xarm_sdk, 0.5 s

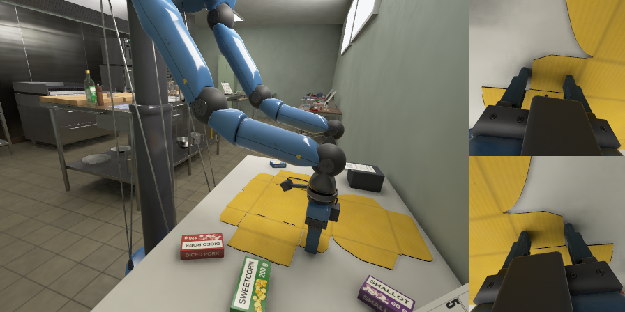R 585 -209 15, 0 6 -100, -1 -100 -6, 60. L 588 154 14, 0 -6 -100, -1 -100 6, 61. Base. Camera 577 -750 400, -36 87 -32, 91 40 5
right.set_servo_cartesian([584.6, -208.5, 14.5, -176.5, -0.2, -0.5])
right.set_gripper_position(547)
left.set_servo_cartesian([587.7, 153.9, 14.3, 176.8, 0.0, -0.4])
left.set_gripper_position(550)
base.move(0.0, 0.0, 0.0)

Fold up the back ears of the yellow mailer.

right.set_servo_cartesian([585.2, -198.5, 35.0, -176.0, -0.2, -0.5])
right.set_gripper_position(543)
left.set_servo_cartesian([587.7, 142.2, 33.6, 176.1, -0.1, -0.5])
left.set_gripper_position(543)
base.move(0.1, -0.1, 0.0)
